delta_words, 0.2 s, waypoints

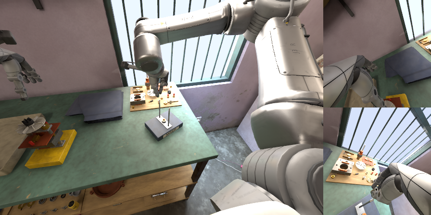R -17 311 469, 1 100 4, 31 -4 95, 4, tips 17 39 134, 26 59 135, 7 59 135, -11 46 60. L -445 220 364, 0 100 0, 46 0 -89, 104, tips 9 10 133, 25 -112 135, 6 -113 135, -11 -113 131. Base. Head -27 41. Camera 496, 0 65 76, 100 0 0

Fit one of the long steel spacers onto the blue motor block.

R right 6 up 12 near 15 ccw 4 close 4t501510497i499495498m500495498r500500500 L right 0 tipaway 0
